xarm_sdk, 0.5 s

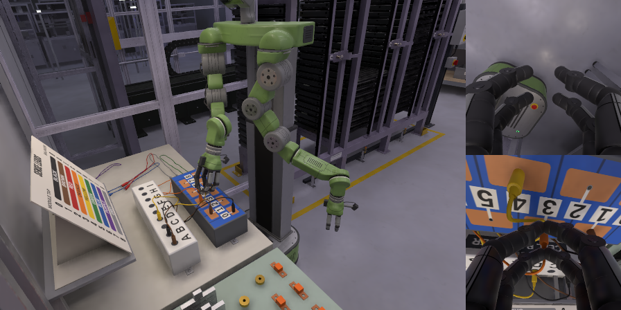R 468 184 958, 41 2 -91, -5 100 0, 0, tips 18 -4 146, 18 6 147, -18 6 146, -18 -4 145. L 4 490 670, 0 1 -100, 89 47 0, 24, tips 18 20 146, 18 -20 147, -18 -20 147, -18 20 147. Base. Camera 926 927 1586, -56 -67 -49, -75 66 -6
right.set_servo_cartesian([467.6, 184.4, 958.3, -180.0, 24.4, -176.9])
right.set_gripper_position(0)
right.move_thumb(18.4, -4.4, 146.4)
right.move_index(18.4, 6.0, 146.7)
right.move_middle(-18.4, 5.9, 146.5)
right.move_ring(-18.4, -4.1, 145.1)
left.set_servo_cartesian([3.6, 490.1, 669.6, 179.9, -0.4, 117.7])
left.set_gripper_position(159)
left.move_thumb(18.5, 19.8, 146.5)
left.move_index(18.4, -19.7, 146.6)
left.move_middle(-18.4, -19.8, 146.6)
left.move_ring(-18.4, 19.7, 146.6)
base.move(0.0, 0.0, 0.0)

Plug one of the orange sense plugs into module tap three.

right.set_servo_cartesian([469.6, 185.1, 1011.0, -180.2, 24.9, -177.1])
right.move_thumb(18.4, 7.2, 140.7)
right.move_index(18.4, -12.0, 137.8)
right.move_middle(-18.4, -9.7, 138.2)
right.move_ring(-18.4, 8.9, 139.1)
left.set_servo_cartesian([3.8, 490.0, 669.2, 179.9, -0.4, 117.7])
left.set_gripper_position(157)
left.move_index(18.4, -19.6, 146.6)
left.move_middle(-18.4, -19.7, 146.5)
left.move_ring(-18.4, 19.4, 146.5)
base.move(0.1, 0.0, 0.0)
